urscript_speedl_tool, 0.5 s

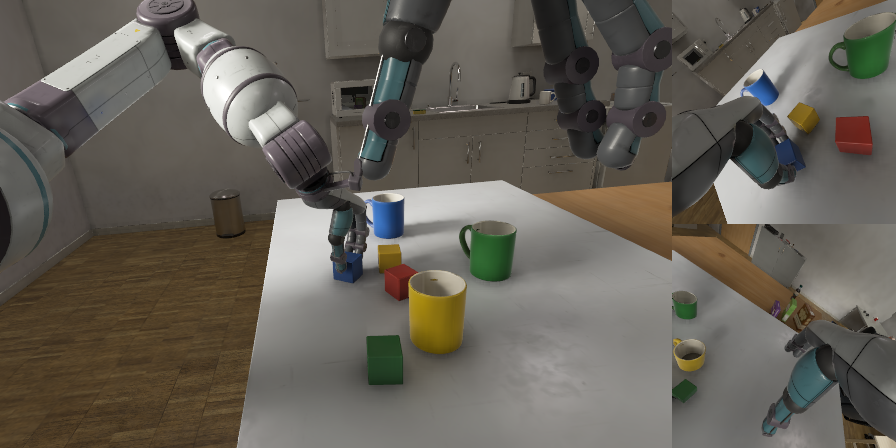R 92 42 243, 0 100 0, 100 0 9, 119, tips 21 -14 152, 30 130 154, 6 130 155. L 4 328 702, 0 100 -1, -46 -1 -89, 40, tips 21 -26 153, 30 -85 155, 6 -87 154. Camera 373, -2 35 94, 100 7 0

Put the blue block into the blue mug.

speedl(in_tool([0.000, 0.000, 0.000, 0.00, 0.00, 0.00]), a=5) # right
rq_move(0) # right
set_thumb([0.000, 0.000, 0.000]) # right
set_index([0.000, 0.000, 0.000]) # right
set_middle([0.000, 0.000, 0.000]) # right
speedl(in_tool([0.002, -0.086, -0.109, 0.00, 0.00, 0.19]), a=5) # left
rq_move(202) # left
set_thumb([0.000, 0.000, 0.000]) # left
set_index([0.000, 0.000, 0.000]) # left
set_middle([0.000, 0.000, 0.000]) # left
